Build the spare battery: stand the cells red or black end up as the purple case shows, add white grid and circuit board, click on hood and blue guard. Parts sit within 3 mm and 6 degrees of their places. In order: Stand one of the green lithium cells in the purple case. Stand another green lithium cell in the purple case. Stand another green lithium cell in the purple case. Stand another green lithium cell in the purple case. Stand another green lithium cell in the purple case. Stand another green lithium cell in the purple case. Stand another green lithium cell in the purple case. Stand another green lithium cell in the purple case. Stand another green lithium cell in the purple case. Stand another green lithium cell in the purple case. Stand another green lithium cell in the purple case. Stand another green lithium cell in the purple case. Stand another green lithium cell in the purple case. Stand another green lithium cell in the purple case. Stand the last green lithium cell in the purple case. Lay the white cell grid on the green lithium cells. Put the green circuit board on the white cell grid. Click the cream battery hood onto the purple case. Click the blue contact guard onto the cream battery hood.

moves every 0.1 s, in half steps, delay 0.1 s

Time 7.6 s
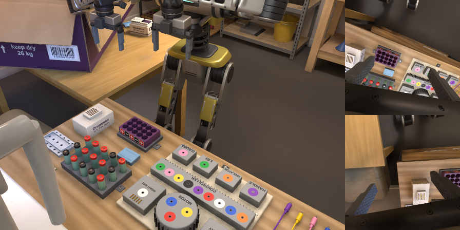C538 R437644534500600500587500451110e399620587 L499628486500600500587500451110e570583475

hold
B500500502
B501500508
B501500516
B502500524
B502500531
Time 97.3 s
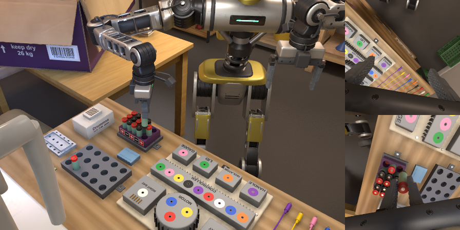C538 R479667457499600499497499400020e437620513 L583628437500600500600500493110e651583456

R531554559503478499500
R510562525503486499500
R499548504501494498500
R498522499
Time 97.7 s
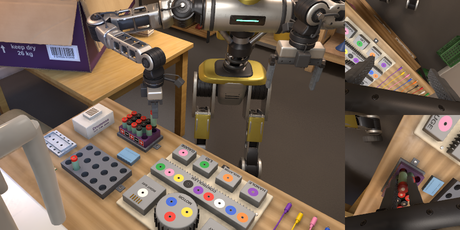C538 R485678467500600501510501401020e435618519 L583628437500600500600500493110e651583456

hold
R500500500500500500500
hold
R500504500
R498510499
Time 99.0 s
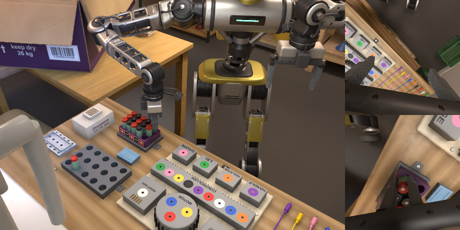C538 R484690467500600500510500401020e436622519 L583628437500600500600500493110e651583456

R500500500500500500510
R500500500500500500508
hold
hold
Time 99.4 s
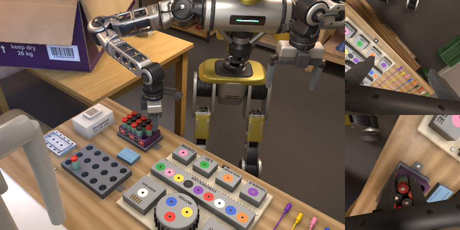C538 R484690467500600500510500401028e436622519 L583628437500600500600500493110e651583456

R500490500
R496462499500504500500
R486442491500510500506
R460446470500518500500
R433462451500524500500
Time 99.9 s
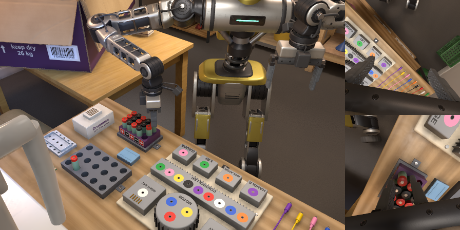C538 R483683466500600500507500400034e435619520 L583628437500600500600500493110e651583456

R418482444500528500500
R415496441500528500500
R415502441500528500500
R414502440500528500500
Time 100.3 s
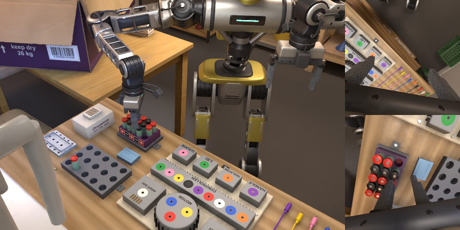C538 R467678455500600500488500401034e435617519 L583628437500600500600500493110e651583456

R414500438499528502500
R416500439499528502500
R415502441499528502500
R414502440499528502500
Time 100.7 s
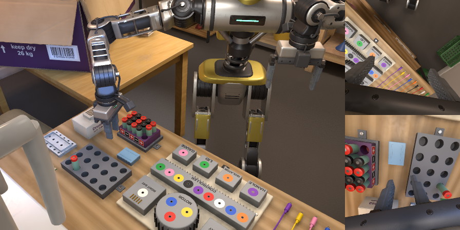C538 R449678442501600500467501405034e437622513 L583628437500600500600500493110e651583456

R414504438499528502500
R417512441499528502500
R426532447499528502500
R443550459499526502500
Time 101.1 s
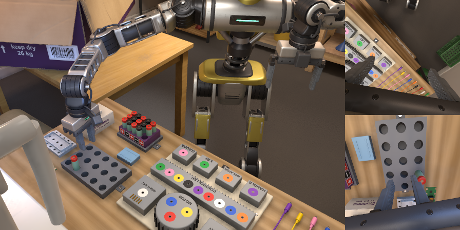C538 R431679429501600500448501414034e442626500 L583628437500600500600500493110e651583456

R470558478499516502500
R488550491499508504500
R498530499
R500510500
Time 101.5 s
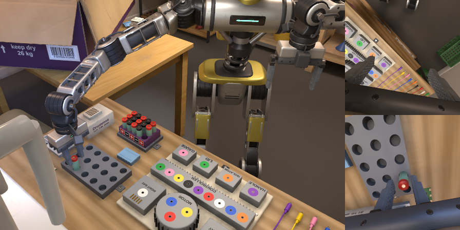C538 R423690424501600500438501422034e447629491 L583628437500600500600500493110e651583456

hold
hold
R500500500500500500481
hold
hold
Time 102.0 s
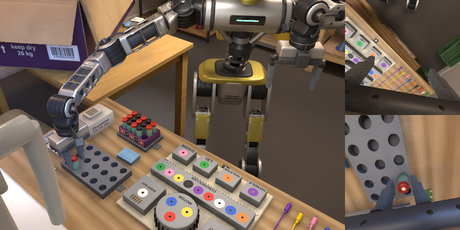C538 R423691424500600500437500422025e447630492 L583628437500600500600500493110e651583456

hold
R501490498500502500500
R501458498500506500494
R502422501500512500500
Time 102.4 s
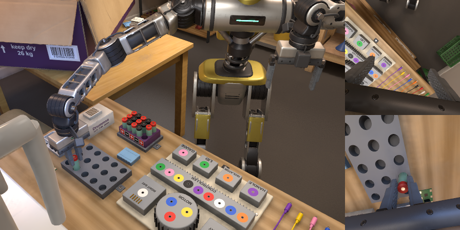C538 R423690424500600500436500423020e447629492 L583628437500600500600500493110e651583456

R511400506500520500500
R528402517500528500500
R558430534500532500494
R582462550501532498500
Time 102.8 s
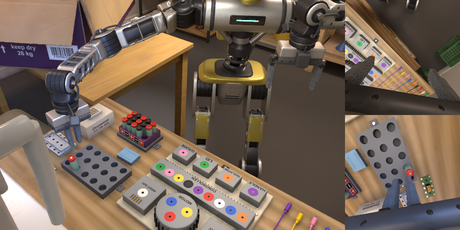C538 R427670426499600499425499434014e443623495 L583628437500600500600500493110e651583456

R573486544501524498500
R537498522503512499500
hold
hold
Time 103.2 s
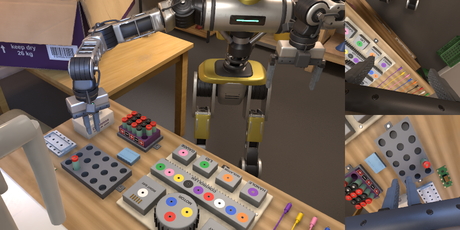C538 R439667433499600500416500446015e439622505 L583628437500600500600500493110e651583456

R500500500500500500500
R494504498499498502519
R479516488500490500500
R460532475500482500500
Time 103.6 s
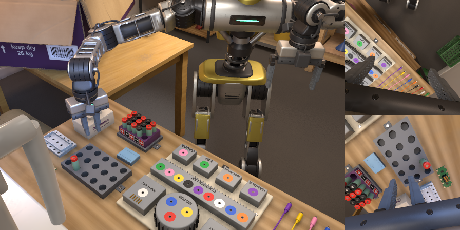C538 R438668433499600500417499445034e439622504 L583628437500600500600500493110e651583456

R445548465500474500500
R441562463500470500500
R448574468500468500500
R462578477500472500500
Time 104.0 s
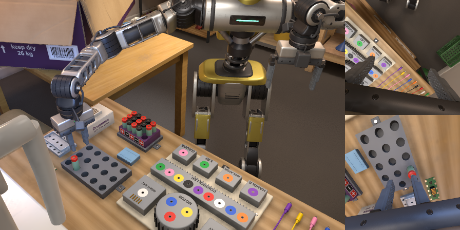C538 R427678426500600501429500430034e443625497 L583628437500600500600500493110e651583456

R481568489498482499500
R493548497497492501500
R497524501
R500508500
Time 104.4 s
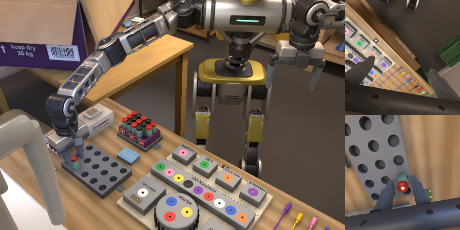C538 R423691424500600500437500422034e447629491 L583628437500600500600500493110e651583456

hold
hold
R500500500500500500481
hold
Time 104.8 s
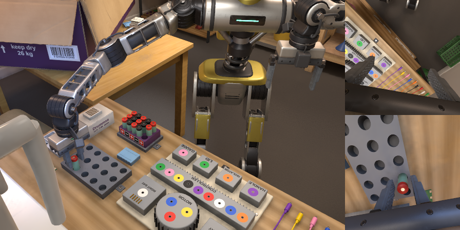C538 R423691424500600500437500422034e448630491 L583628437500600500600500493110e651583456

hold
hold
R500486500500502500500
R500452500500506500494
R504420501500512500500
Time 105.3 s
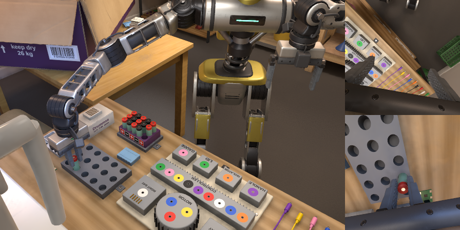C538 R423691424500600500437500422020e447629491 L583628437500600500600500493110e651583456

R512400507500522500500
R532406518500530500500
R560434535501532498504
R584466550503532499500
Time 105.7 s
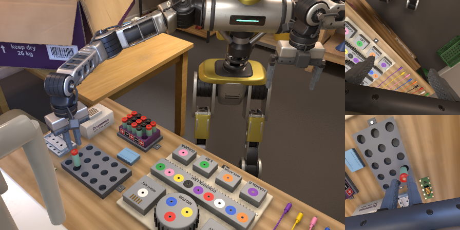C538 R426672425499600499426499433014e443623495 L583628437500600500600500493110e651583456

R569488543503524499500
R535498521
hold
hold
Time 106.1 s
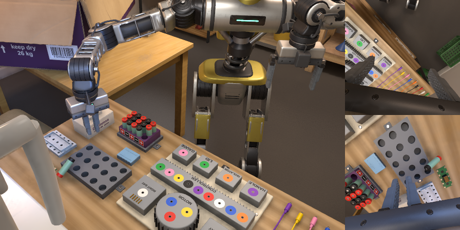C538 R439667433499600500416499446015e439622504 L583628437500600500600500493110e651583456

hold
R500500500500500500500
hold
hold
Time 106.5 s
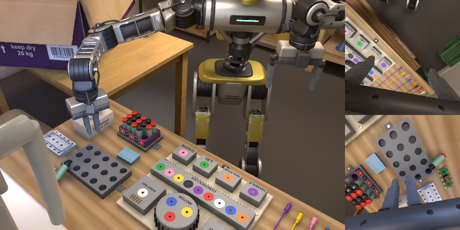C538 R439667433500600500416500446015e439622504 L583628437500600500600500493110e651583456

R498502499500502500523
R487508495498516499500
R474516488496528500500
R468522484494536500500
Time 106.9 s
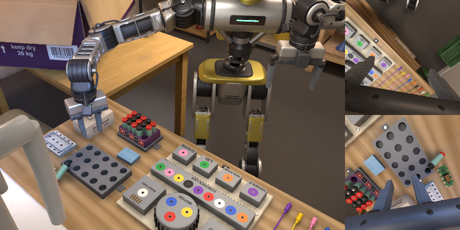C538 R437668432500600499412500452038e440622504 L583628437500600500600500493110e651583456

R466522483494538500500
R465522485494538500500
R467520486495538502500
R467520486495538502500
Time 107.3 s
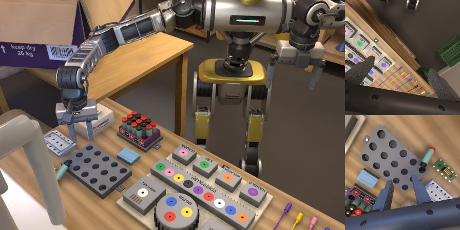C538 R430673429499600495402498478038e440624503 L583628437500600500600500493110e651583456

R466522483494538500500
R466522483494538500500
R465522485493536502500
R467520486493536502500
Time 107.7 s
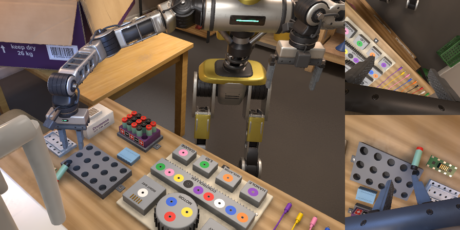C538 R423678425497600492400498506038e442626500 L583628437500600500600500493110e651583456

R467522486496538500500
R467522486496538500500
R469524486494536500500
R471528487493538502500
